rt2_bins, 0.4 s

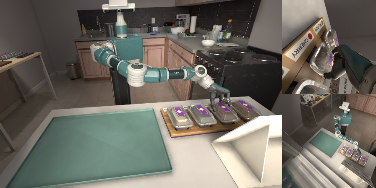R 636 284 67, 56 -22 -80, 40 92 3, 47, tips 6 5 123, 12 90 124, 6 45 64, -10 42 57, -22 41 52. Base. Camera 989 -369 516, -78 40 -49, 48 88 -4

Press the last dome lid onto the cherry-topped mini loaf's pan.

0 128 128 130 128 129 127 169 125 123 128 126 132 128 128 128 128 128 128 128 128 128 128 128 128 128
